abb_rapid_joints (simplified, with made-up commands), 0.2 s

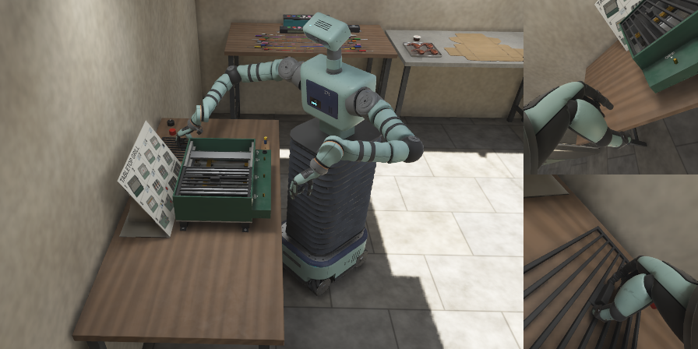R joints 46 71 -53 89 61 -77 106, 551 -458 21, 0 0 -100, 72 -70 0, 26, tips 13 12 105, 13 66 105, 5 37 63. L joints 54 81 -36 103 100 -72 36, 548 331 211, 0 0 -100, -94 34 0, 31, tips 13 -9 105, 12 -69 106, 5 -36 62. Torso joints 221. Base. Camera 1423 1152 1176, -52 -61 -59, -77 64 1
T_ROB_R: MoveAbsJ [46.0,71.3,-52.5,89.0,60.7,-77.1,106.3], v10, fine, tool0;
T_ROB_R: g_MoveTo 26.2;
T_ROB_R: Set_thumb [12.5,12.4,104.6];
T_ROB_R: Set_index [13.0,65.7,105.2];
T_ROB_R: Set_middle [5.0,36.6,62.7];
T_ROB_L: MoveAbsJ [54.0,81.3,-35.5,103.2,100.0,-71.9,35.8], v10, fine, tool0;
T_ROB_L: g_MoveTo 30.8;
T_ROB_L: Set_thumb [13.3,-9.1,104.8];
T_ROB_L: Set_index [12.4,-68.8,105.7];
T_ROB_L: Set_middle [5.4,-36.3,61.9];
Set_torso [221.2];
Set_base [0.0,0.0,0.0];

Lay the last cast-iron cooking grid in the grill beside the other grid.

T_ROB_R: g_MoveTo 21.0;
T_ROB_R: Set_thumb [12.6,16.4,104.6];
T_ROB_R: Set_index [13.0,60.7,105.2];
T_ROB_R: Set_middle [5.0,36.7,62.9];
T_ROB_L: Set_thumb [13.2,-9.3,104.8];
T_ROB_L: Set_index [12.4,-68.8,105.8];
T_ROB_L: Set_middle [5.5,-36.3,62.0];
Set_base [0.0,-0.1,0.0];
